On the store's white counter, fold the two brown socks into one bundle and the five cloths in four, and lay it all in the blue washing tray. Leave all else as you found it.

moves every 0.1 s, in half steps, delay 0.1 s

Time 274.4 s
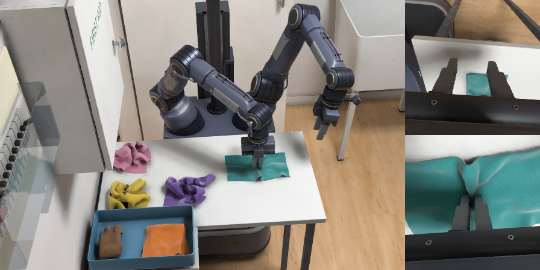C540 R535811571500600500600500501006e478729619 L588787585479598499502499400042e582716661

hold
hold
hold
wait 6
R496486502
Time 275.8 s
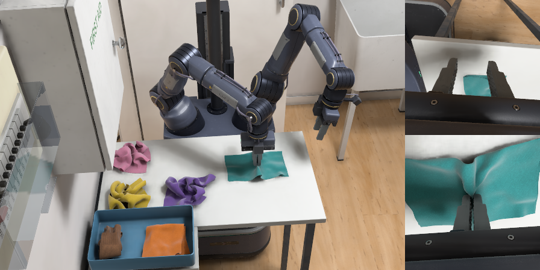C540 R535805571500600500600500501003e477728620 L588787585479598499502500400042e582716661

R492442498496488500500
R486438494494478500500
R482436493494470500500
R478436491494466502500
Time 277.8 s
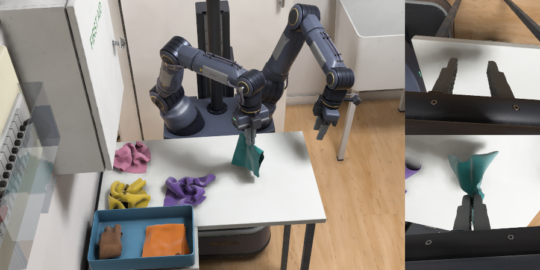C540 R529778567500600491592503539003e470723624 L588787585479598499502499400042e582716661

hold
hold
hold
hold
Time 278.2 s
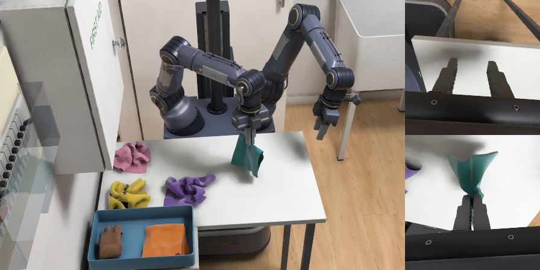C540 R529778567500600491592503539003e470723624 L588787585479598499502499400042e582716661

hold
hold
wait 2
R490492494494490500500
R483484483490482502500
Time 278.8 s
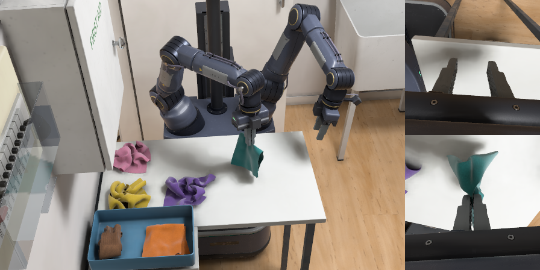C540 R529778567500600491592503539003e470723624 L588787585479598499502500400042e582716661

R477478477488478502500
R473476473488476504500
R471474471486474504500
R469474469484472505500
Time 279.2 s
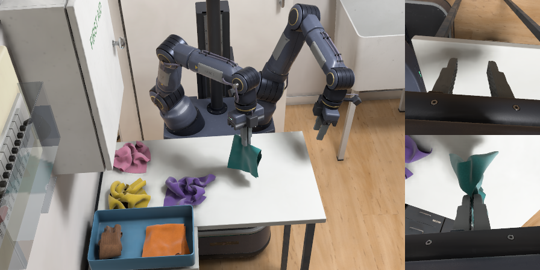C540 R524774562500599484585508552003e466722625 L588787585479598499502499400042e582716661

R467476467484472507500
R467476465484472507500
R467480465484472507500
R465482463484472507500
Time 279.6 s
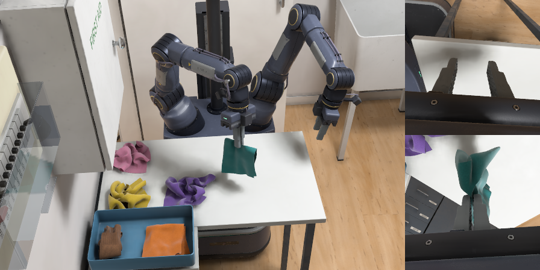C540 R518770555501596472572519567003e462721626 L588787585479598499502499400042e582716661

R465486461482474509500
R463490457480474511500
R460492451480472511500
R458492447480470513500
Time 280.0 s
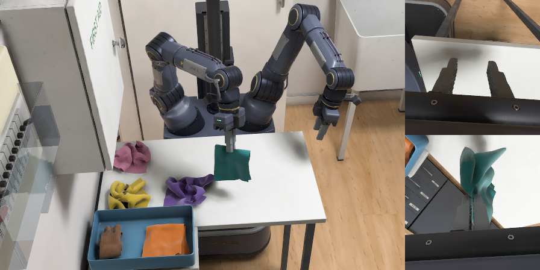C540 R511767546501592460556533576003e457720627 L588787585479598499502499400042e582716661

R458492447477472515500
R458492447477474515500
R460492447477474515500
R462492451479476515500
